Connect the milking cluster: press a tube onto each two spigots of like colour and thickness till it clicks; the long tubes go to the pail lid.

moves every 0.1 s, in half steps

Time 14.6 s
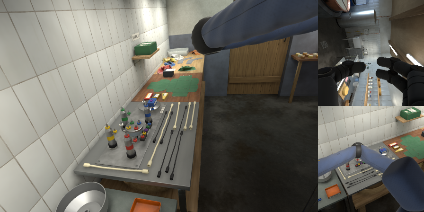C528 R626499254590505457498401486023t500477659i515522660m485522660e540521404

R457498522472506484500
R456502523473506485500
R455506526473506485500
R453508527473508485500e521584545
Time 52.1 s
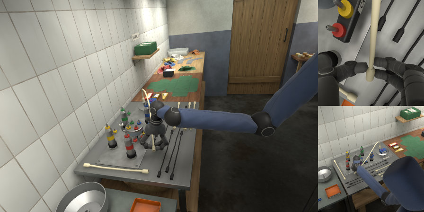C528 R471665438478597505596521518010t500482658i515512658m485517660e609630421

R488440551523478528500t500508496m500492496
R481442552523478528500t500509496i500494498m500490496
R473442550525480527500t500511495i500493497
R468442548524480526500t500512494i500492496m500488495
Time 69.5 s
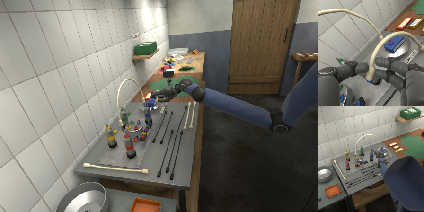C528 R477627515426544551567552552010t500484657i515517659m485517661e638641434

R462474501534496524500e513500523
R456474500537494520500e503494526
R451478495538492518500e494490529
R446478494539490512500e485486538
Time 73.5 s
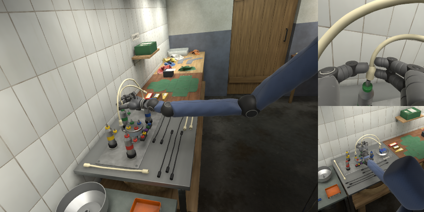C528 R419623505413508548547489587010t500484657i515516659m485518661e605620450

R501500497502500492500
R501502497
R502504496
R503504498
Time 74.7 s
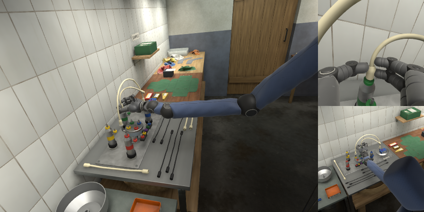C528 R419628505413511548547486587010t500484657i515516659m485518661e604620450

R503514501
R504518500
R504520500
R504524500
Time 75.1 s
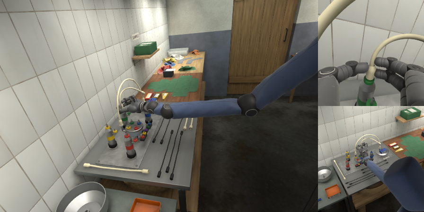C528 R419628505413510548547486587010t500484657i515516659m485518661e603619450

R504526500
R504530500
R504526500
R504530500
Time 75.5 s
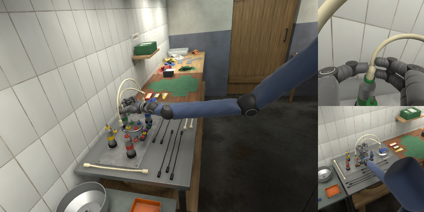C528 R419630505413510548547486587010t500484657i515516659m485517661e603619449

R504534500
R504536500
R504540500
R504544500
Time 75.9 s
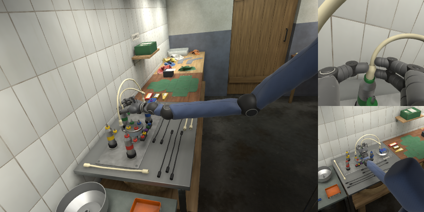C528 R419630505413510549547486587010t500484657i515516659m485518661e602619449

R500500500500500500500
R502498499
hold
hold
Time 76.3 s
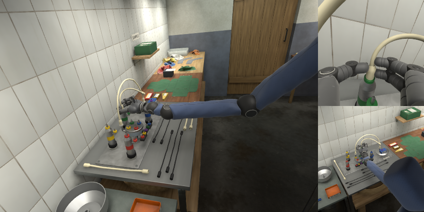C528 R419630505413511549547487587010t500484657i515516659m485517661e603620449

hold
hold
R504494500502498499500
R504490500
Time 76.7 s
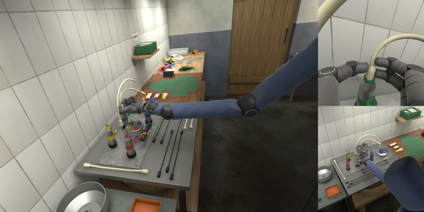C528 R419630505413511548547486587010t500484657i515516659m485517661e604620449

R504490500500500500500
hold
hold
R503490498t500515491i500490494m500483491
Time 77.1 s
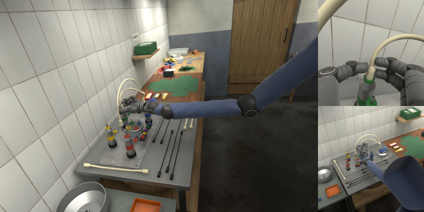C528 R419630505413511548547486587010t500484658i515516659m485517661e604620449

Rt500505496i500497498m500493495
Rt500494500i500506500m500504498
R503490498t500490501i500509501m500508499
Rt500490501i500509501m500509500
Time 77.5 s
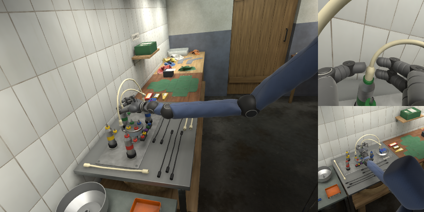C528 R419628505413510548547486587023t500477658i515522659m485522660e604620449

hold
Rt500498500i500502500m500502500
hold
Ri500499500
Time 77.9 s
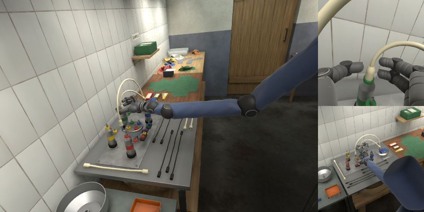C528 R419629505413511548547486587031t500473658i515526660m485526660e604620449

hold
R507494496
R509492492
R512490489
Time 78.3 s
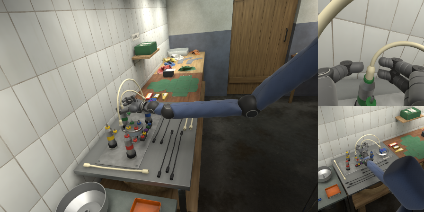C528 R420628504413511548547486587030t500473658i515525660m485526660e605621449

R515490487
R520488482
R524484477
R530478483503502498500
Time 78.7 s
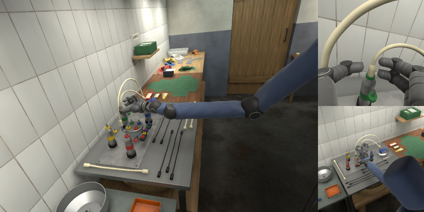C528 R424626501413511548547486587030t500473658i515525660m485526660e609623449

R540474498507506496500e521508513
R554470518511508491500t500498500i500502500m500502500
R567464538515510489500
R579462554515512487500t500494500i500506500m500506500
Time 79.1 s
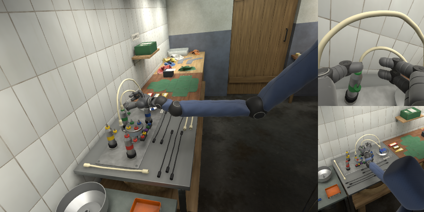C528 R436620506417512554551475583034t500471658i515527660m485527660e616626453

R586462562516512484500e548502551
R589466567515512482500t500495500i500505500m500505500e549498557
R590472569517514481500e547494558
R588484570519514480500e544492553
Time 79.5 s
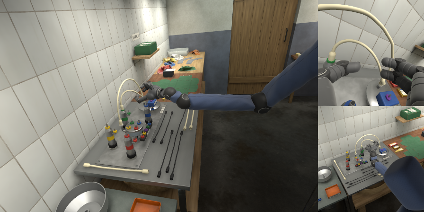C528 R454615521424516563553459574045t500466658i515533660m485533660e628627465

R585498569518516478500e541490548
R575516568518516478500e529490539
R560538560518516478500e513492527
R539552552515518482500e493492511
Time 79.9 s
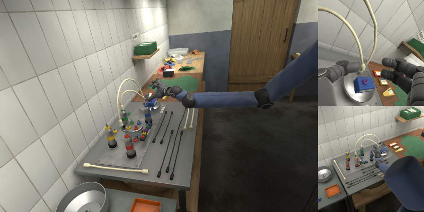C528 R469621535434519573552442562045t500465658i515533660m485533660e636625474

R514554540513518486500
R497544532508516491500
R491528524506514494500
R491512517503510498500
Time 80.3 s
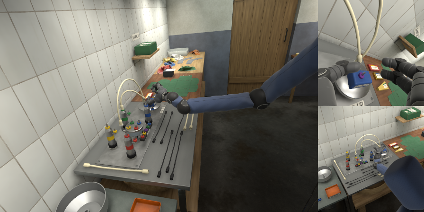C528 R468630542443517580555435553045t500465658i515533660m485533660e630624472

hold
R503496501500502500500
hold
hold
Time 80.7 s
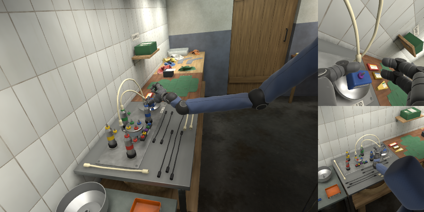C528 R468630543444517581555435552045t500465658i515533660m485533660e627623471

hold
hold
R501496497
R502496496
R502496496
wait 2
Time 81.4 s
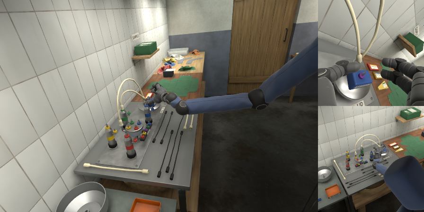C528 R467630543444517581555435552045t500465658i515533660m485533660e627623470

R488504507496498498500t500503500i500495500m500495500
R472512516495494496500
R466516522494492497500t500504500i500495500m500495500
R468518521493492495500t500503500i500499500m500499500
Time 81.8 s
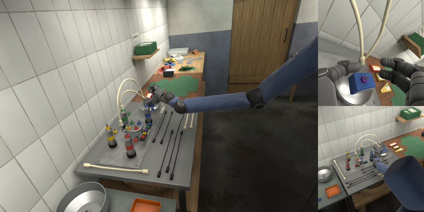C528 R463633545442520579553435555039t500468658i515529660m485529660e624622471

R470516520493492495500t500507498i500496498m500496498
R469514518493490495500t500501500i500499500m500499500e476480511
R468514521493490495500t500505498i500495498m500494498e475478512
R471516521494492494500t500499501i500501501m500500501e470480508
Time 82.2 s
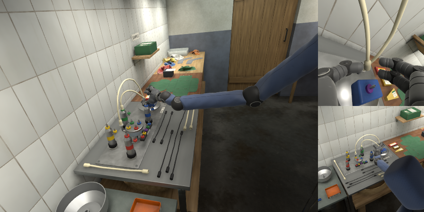C528 R455638550438527574546436562031t500473657i515526659m485526659e620618472

R475512521496494498500m500501501e470482503
R481504520
R488502516t500499501
R492500509
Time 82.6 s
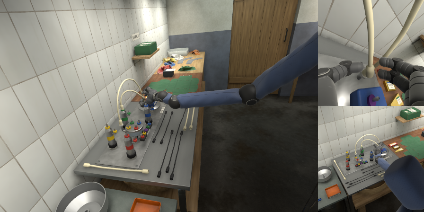C528 R450641554437529572544437564032t500472658i515527660m485526660e615615473

R496496505
hold
hold
R503496498t500505500i500496501m500496500
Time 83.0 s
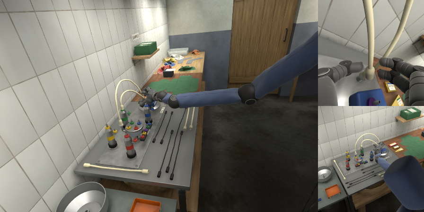C528 R449641555437529572544437564033t500472659i515527660m485526660e614615473

Rt500506500m500495500
R502496499i500495500m500495500
Rt500503500i500495500m500495500
Rt500502500i500495500m500495500
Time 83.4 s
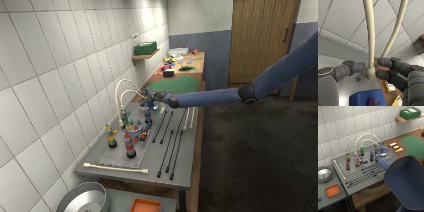C528 R449641555437529572544437564022t500477659i515522660m485521660e614615473

Rt500502500i500495500m500495500
Rt500503500i500494500m500499500
Rt500498500i500494500m500501500
Ri500495500
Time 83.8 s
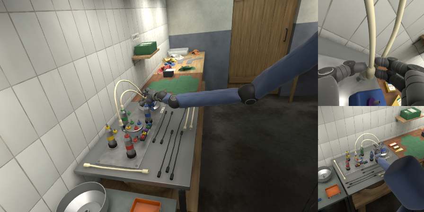C528 R449641555437529572544437564016t500479659i515516661m485519660e614615473

Rt500505497i500497498m500494498
Rt500512494i500494495m500489495
Rt500516492i500490494m500486494
hold
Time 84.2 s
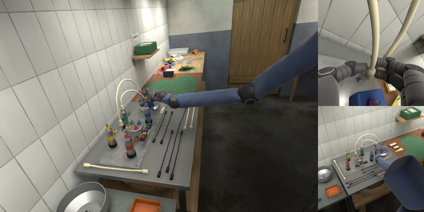C528 R449641555437529572544437564008t500483656i515511657m485517659e614615473

Rt500511495i500494498
Rt500507498i500498500m500491497
Rt500504499i500501501m500493498
Rt500504499i500500501m500492498
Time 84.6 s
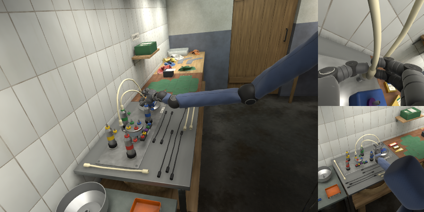C528 R449641555437529572544437564006t500484657i515509658m485517660e614615473

Ri500499500
Rt500505498
hold
hold
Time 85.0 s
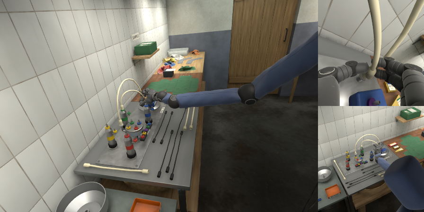C528 R449641555437529572544437564007t500484657i515510658m485517661e614615473

hold
hold
R504494500
hold
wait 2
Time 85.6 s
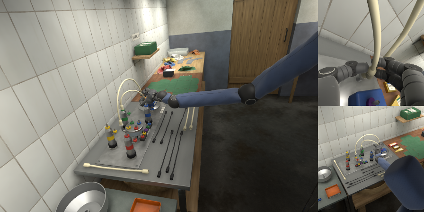C528 R449641556437529572544437564007t500484657i515510658m485517661e614615473

hold
R501478490495496503500t500505498
R500460479489492509500
R499448466484486512500i500498499m500491496
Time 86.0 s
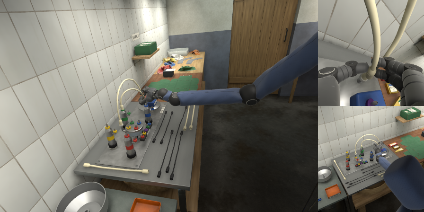C528 R448637553433530568544442569007t500484657i515510658m485517661e617616473

R499446450480482514500
R500450436477480516500e531522494
R500454427477478516500t500507497i500497498m500490495
R499464418477476513500t500508496i500496498m500489495
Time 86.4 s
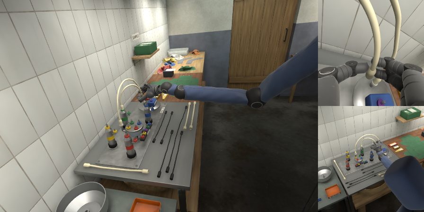C528 R448627539421533552538459583007t500484657i515509658m485517661e624621472

R499470413477476513500t500509496i500495498m500488495
R499478409478476510500t500510495i500494497m500487494e514522471
R498484404479476507500t500512494i500493496m500486493e507516473
R495494402480476505500e501514469
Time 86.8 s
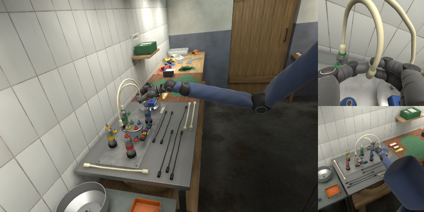C528 R447624519412535533525475593004t500486657i515506657m485517661e628627465

R491502399480476502500i500495497m500485493e493512467
R486508395481476499500e485508469
R483512397483476498500
R478518404485476497500
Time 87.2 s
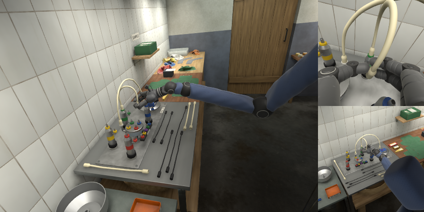C528 R444627497409539514510487599002t500486656i515505656m485517661e627629458

R473522412485478495500
R471522429487482494500
R473524444490484494500
R475522464492486493500
